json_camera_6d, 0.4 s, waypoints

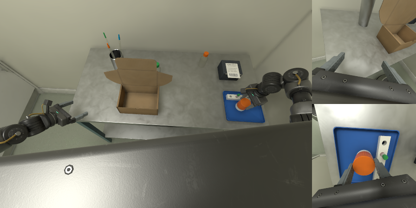R 519 -7 838, 0 42 91, -21 -89 41, 57. L -422 23 782, 50 -34 80, 81 51 -29, 110. Base. Camera 819, 0 -42 -91
{"right": {"position": [0.519, -0.007, 0.838], "rotation": [-0.977, 0.191, -0.090, -0.211, -0.886, 0.413], "gripper": 0.057}, "left": {"position": [-0.422, 0.023, 0.782], "rotation": [0.307, -0.790, -0.531, 0.812, 0.508, -0.287], "gripper": 0.110}, "base": [0.000, 0.000, 0.000]}

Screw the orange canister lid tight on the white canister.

{"right": {"position": [0.519, -0.007, 0.839], "rotation": [-0.949, 0.286, -0.135, -0.317, -0.859, 0.402], "gripper": 0.067}, "left": {"position": [-0.422, 0.023, 0.782], "rotation": [0.307, -0.790, -0.531, 0.812, 0.508, -0.287], "gripper": 0.110}, "base": [0.000, 0.000, 0.000]}
